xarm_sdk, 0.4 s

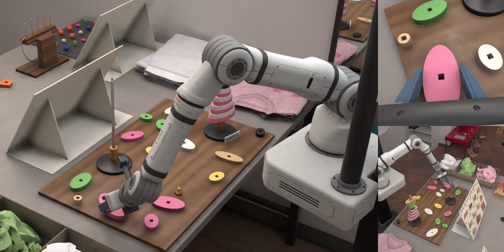R 426 510 38, 70 -12 -70, -17 -98 -1, 57. Camera -638 1394 1144, 57 -63 -52, -73 -69 4
arm.set_servo_cartesian([425.6, 510.1, 37.8, -179.1, -45.3, -10.5])
arm.set_gripper_position(440)

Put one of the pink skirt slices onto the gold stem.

arm.set_servo_cartesian([439.1, 489.5, 111.9, -179.1, -45.4, -16.6])
arm.set_gripper_position(364)
